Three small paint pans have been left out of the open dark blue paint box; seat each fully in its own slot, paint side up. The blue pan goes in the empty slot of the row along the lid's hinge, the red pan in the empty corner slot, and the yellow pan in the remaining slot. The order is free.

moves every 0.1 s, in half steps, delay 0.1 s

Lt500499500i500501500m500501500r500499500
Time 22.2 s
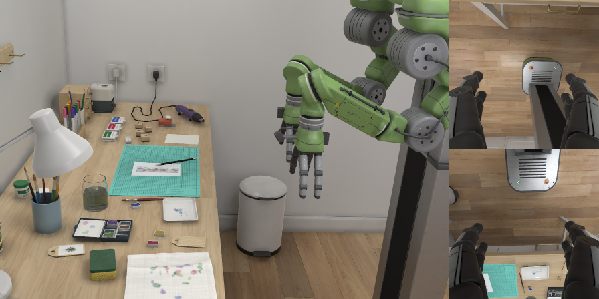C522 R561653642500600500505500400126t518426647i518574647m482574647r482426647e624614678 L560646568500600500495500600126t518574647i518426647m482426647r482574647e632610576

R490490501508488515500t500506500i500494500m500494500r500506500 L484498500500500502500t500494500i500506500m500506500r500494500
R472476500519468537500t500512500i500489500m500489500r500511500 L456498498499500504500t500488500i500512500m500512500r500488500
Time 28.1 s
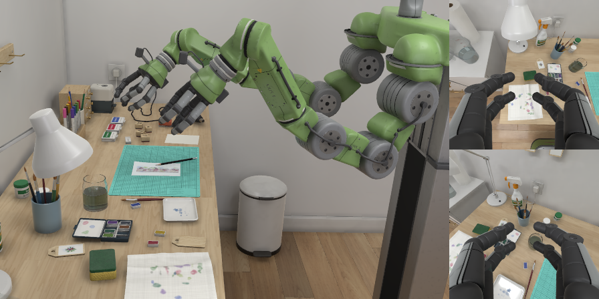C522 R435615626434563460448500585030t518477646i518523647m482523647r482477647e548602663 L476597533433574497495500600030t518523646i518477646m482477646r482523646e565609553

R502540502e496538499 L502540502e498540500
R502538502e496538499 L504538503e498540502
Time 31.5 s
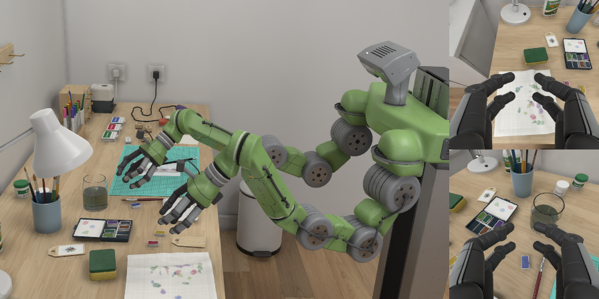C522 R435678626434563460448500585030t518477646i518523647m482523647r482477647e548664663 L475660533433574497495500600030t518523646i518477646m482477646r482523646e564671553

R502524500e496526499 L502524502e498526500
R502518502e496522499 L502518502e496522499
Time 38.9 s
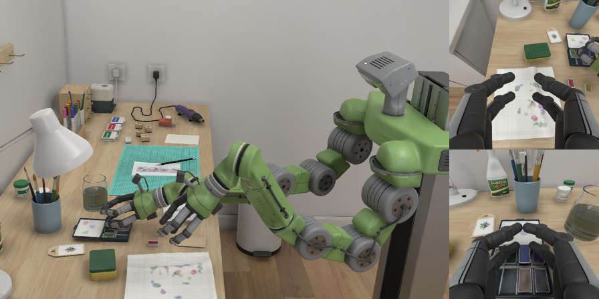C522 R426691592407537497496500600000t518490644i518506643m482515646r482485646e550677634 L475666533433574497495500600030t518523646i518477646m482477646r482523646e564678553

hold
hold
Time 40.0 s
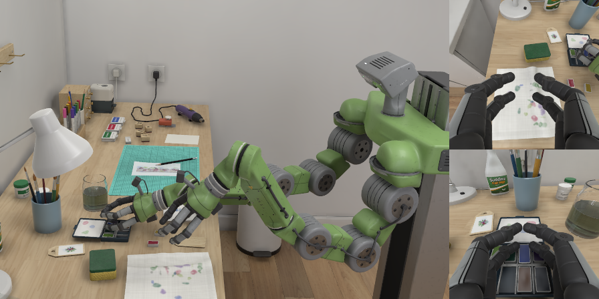C522 R426693592407538497496500600002t518489644i518507643m482515646r482485646e550677634 L475666533433574497495500600030t518523646i518477646m482477646r482523646e564678553

Rt500489502i500514502m500507500r500492500
Rm500507501r500493501
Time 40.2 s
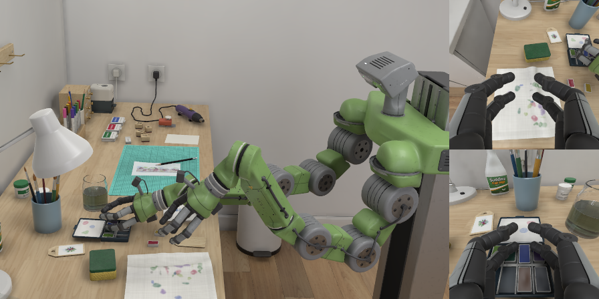C522 R426693592407538497496500600019t518481646i518517646m482518646r482482646e550677634 L475666533433574497495500600030t518523646i518477646m482477646r482523646e564678553

Ri500504501m500504501r500496501
Rm500501500r500499500
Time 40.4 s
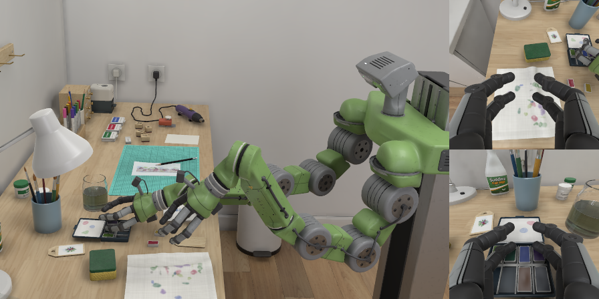C522 R426693592407538497496500600029t518477646i518522646m482522647r482477646e550677634 L475666533433574497495500600030t518523646i518477646m482477646r482523646e564678553

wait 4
R504496503
hold
hold
R509476509t500498500i500502500m500502500r500498500
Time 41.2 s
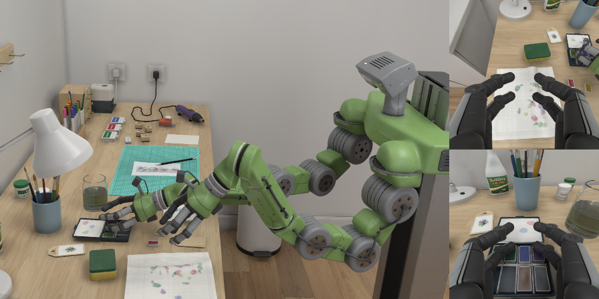C522 R426693592407538497496500600030t518477646i518523647m482523646r482477646e550677634 L475666533433574497495500600030t518523646i518477646m482477646r482523646e564678553

R515454520t500493500i500508500m500508500r500492500
R530438541501500496500t500487500i500513500m500513500r500487500
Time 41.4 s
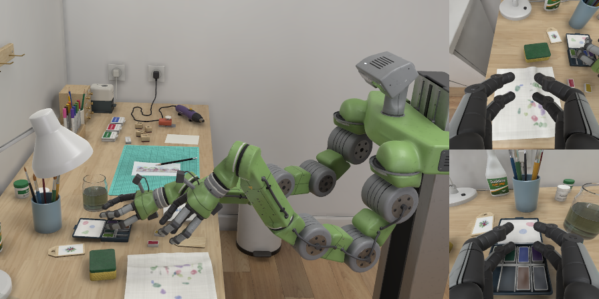C522 R427690593407538497496500600032t518476647i518524647m482524646r482476646e551677634 L475666532433574497495500600030t518523646i518477646m482477646r482523646e564678553

R546436557499500490500t500484500i500517500m500517500r500484500 L503498507
R556442571500500486500t500483500i500518500m500518500r500482500 L499502522500500502500
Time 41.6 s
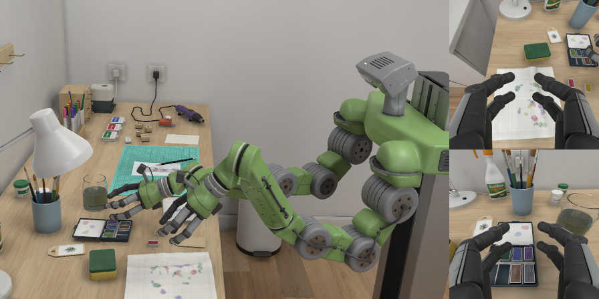C522 R431683598408540497496500600049t518467647i518532647m482532647r482468646e553678636 L475666533433574497495500600030t518523646i518477646m482477646r482523646e564678553

R559452579501500482500t500488500 L496506544499502506500
R561462584501500478500m500508500 L490512567500504512500
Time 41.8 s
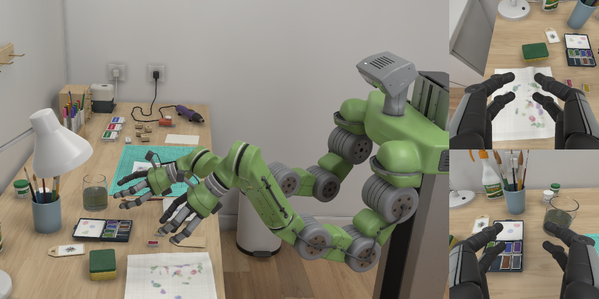C522 R437678606411545496496500600070t518457647i518543647m482542647r482457647e556678641 L475666536432574497496500600030t518523646i518477646m482477646r482523646e564678554

R563466584501500476500 L488520585500506516500
R564470586502500474500 L488524595499508520500
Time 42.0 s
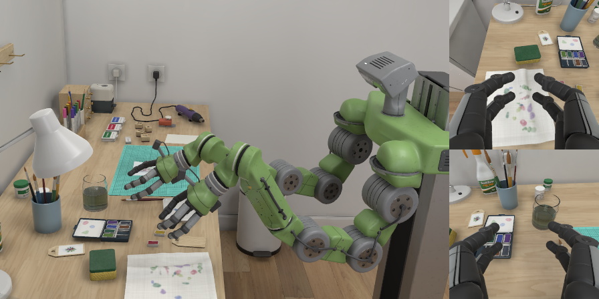C522 R444674615414552496495500600078t518453647i518547647m482547647r482453646e559678645 L473668543429570498497500600030t518523646i518477646m482477646r482523646e564682557

R564474586502500474500 L488524599501510522500
R564478586502500474500 L488526597500512524500
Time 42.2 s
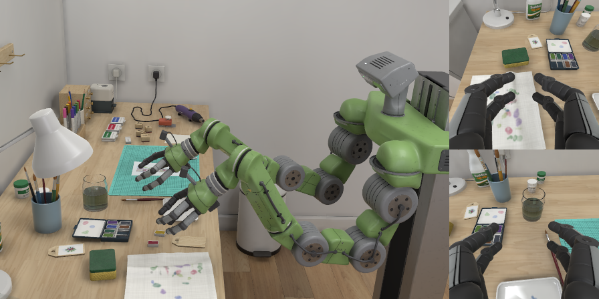C522 R451671623419559496495500600078t518453647i518547647m482547647r482453646e561676650 L472671554423564500501500600030t518523646i518477646m482477646r482523646e566689562

R565480584501502476500 L488530595500512526500
R563480582501502478500e513484536 L488534595502510525500e519542523
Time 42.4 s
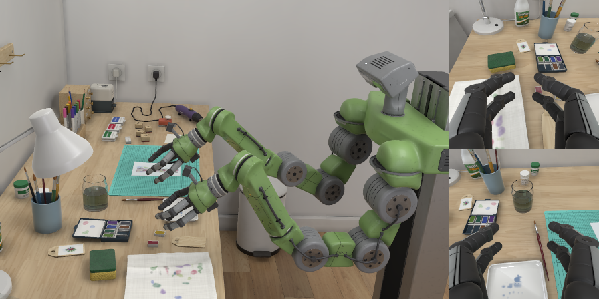C522 R458669633425566496495500600078t518453647i518547647m482547647r482453646e563674654 L470673565418557504505500600030t518523646i518477646m482477646r482523646e568696567

R558482575501500482500 L489538591503510523500
R546486559502500486500 L490542581503508521500
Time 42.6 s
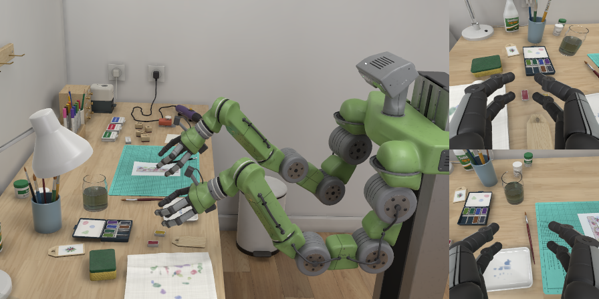C522 R464667641429571496495500600078t518453647i518547647m482547647r482453646e565673658 L468677575414550507509500600030t518523646i518477646m482477646r482523646e572703572

R534490543 L490542565502506516500
R519494525501502496500 L494540544
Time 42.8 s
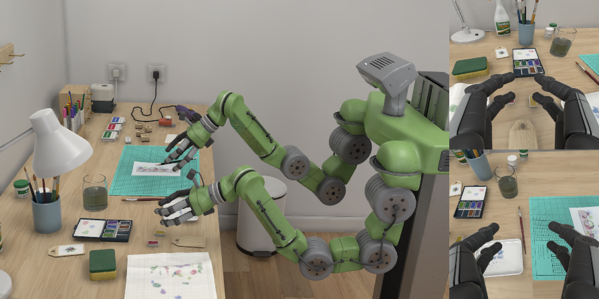C522 R469666647432573497495500600078t518453647i518547647m482547647r482453646e567672661 L467682584411544510511500599030t518523646i518477646m482477646r482523646e576709575

Re476516499 L499534524501502504500
R502498500500500498500 L501520508
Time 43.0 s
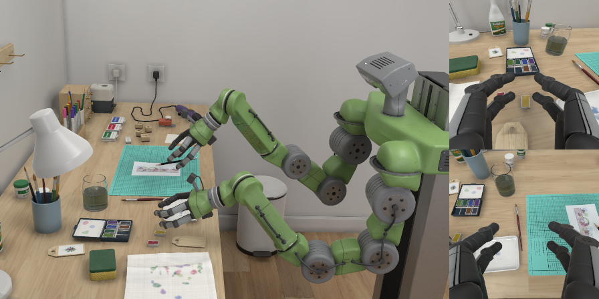C522 R470666649433574497495500600078t518453647i518547647m482547647r482453646e568672663 L466686588410542511512500599030t518523646i518477646m482477646r482523646e578713577

hold
hold
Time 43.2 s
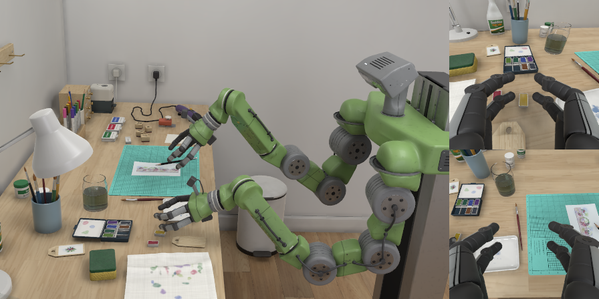C522 R470666649433574497495500600078t518453647i518547647m482547647r482453646e567672663 L466688588409541511512500599030t518523646i518477646m482477646r482523646e580715578

L502498500
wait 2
R500500500 L500498500
R500500498 L500498498
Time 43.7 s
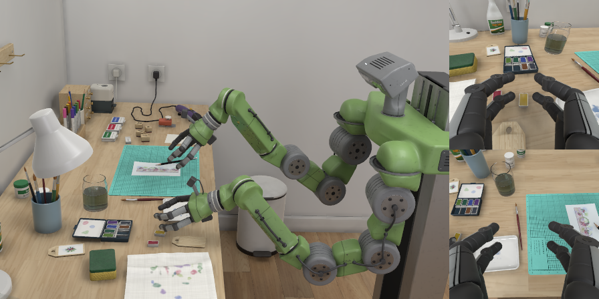C522 R470666649433574497495500600078t518453647i518547647m482547647r482453646e567672663 L466688588409541512513500599030t518523646i518477646m482477646r482523646e580715577

hold
hold
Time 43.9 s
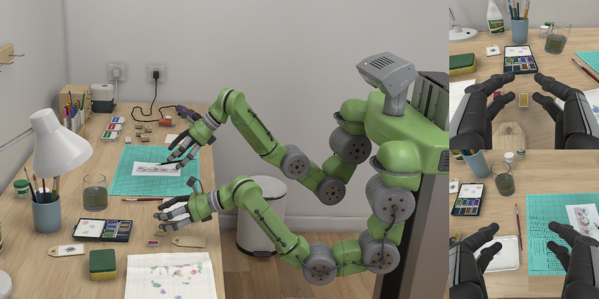C522 R470666648433574497495500600078t518453647i518547647m482547647r482453646e567672662 L466688588409541512513500599030t518523646i518477646m482477646r482523646e579715577

hold
L502510502500500498500
L502524502499500496500
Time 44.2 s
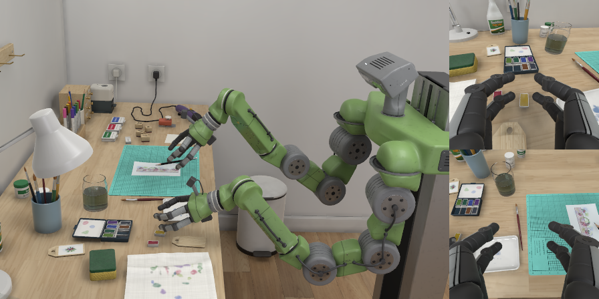C522 R470666648433574497495500600078t518453647i518547647m482547647r482453646e567672662 L466688588409541512513500599030t518523646i518477646m482477646r482523646e579715577

L500532502499500496500
L500530500t500498500i500502500m500502500r500498500
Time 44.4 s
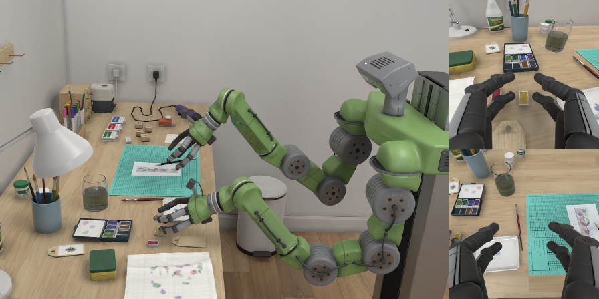C522 R470666648433574497495500600078t518453647i518547647m482547647r482453646e567672662 L466691588410542511513500599030t518523646i518477646m482477646r482523646e580715577

L502524500500500498500t500492500i500508500m500508500r500492500
L502516500t500498500i500502500m500502500r500498500
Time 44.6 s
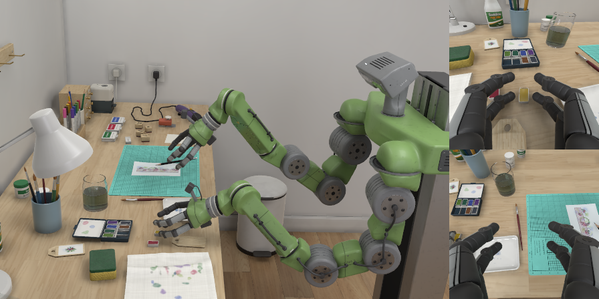C522 R470666648433574497495500600078t518453647i518547647m482547647r482453646e567672662 L466694588411543511513500599029t518523646i518477646m482477646r482522646e581717577

Lt500495499i500507498m500507498r500493498
Lt500497500i500503500m500503500r500497500
